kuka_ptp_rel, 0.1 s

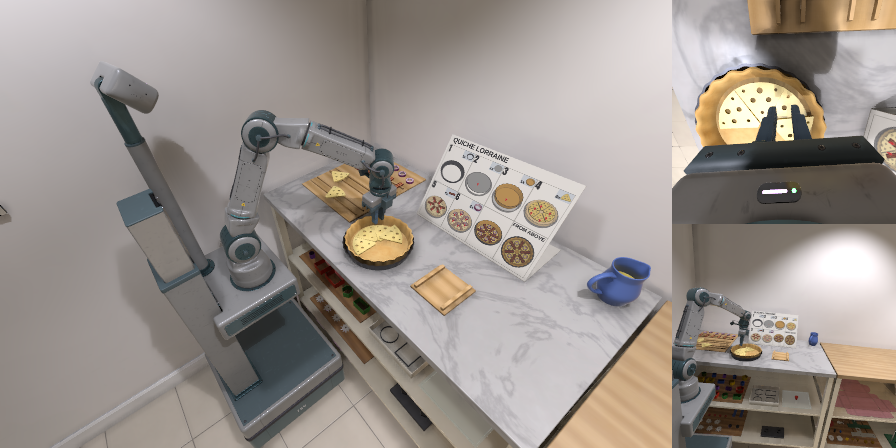R joints 9 19 -26 101 14 65 -132, 474 -216 67, 0 10 -100, 100 3 0, 20. Torso joints 376. Base. Camera -109 -882 820, 40 64 -65, 80 -60 -10

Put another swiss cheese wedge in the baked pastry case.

PTP_REL {A1 -0.74, A2 0.21, A3 -0.12, A4 0.02, A5 -1.09, A6 -1.37, A7 0.79}
GRIP(8.2)
